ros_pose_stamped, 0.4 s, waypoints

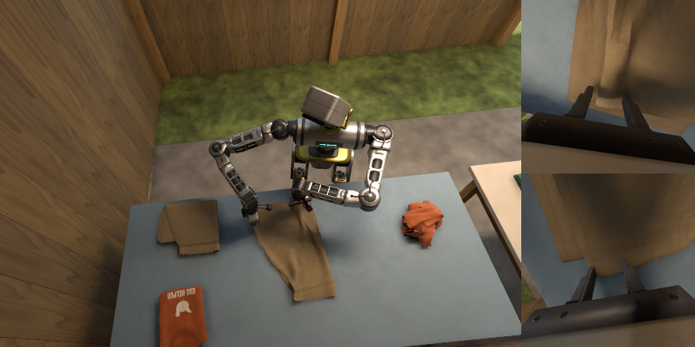R 381 -322 29, 0 0 -100, 94 35 0, 45. L 291 -110 31, 0 0 -100, 38 -92 0, 53. Base. Camera 943 -115 1426, -50 -13 -85, -14 99 -6
right_pose: {position: {x: 0.3812, y: -0.3223, z: 0.0287}, orientation: {x: 0.569, y: 0.823, z: -0.002, w: 0.000}}
right_gripper: {position: 0.0449}
left_pose: {position: {x: 0.2907, y: -0.1098, z: 0.0307}, orientation: {x: -0.981, y: -0.195, z: -0.002, w: 0.000}}
left_gripper: {position: 0.0525}
base: {forward: 0.0000, left: 0.0000, turn_left: 0.000}

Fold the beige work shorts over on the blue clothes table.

right_pose: {position: {x: 0.3812, y: -0.3223, z: 0.0227}, orientation: {x: 0.568, y: 0.823, z: -0.002, w: 0.000}}
left_pose: {position: {x: 0.2907, y: -0.1098, z: 0.0227}, orientation: {x: -0.982, y: -0.187, z: -0.004, w: 0.001}}
base: {forward: 0.0002, left: 0.0000, turn_left: 0.000}
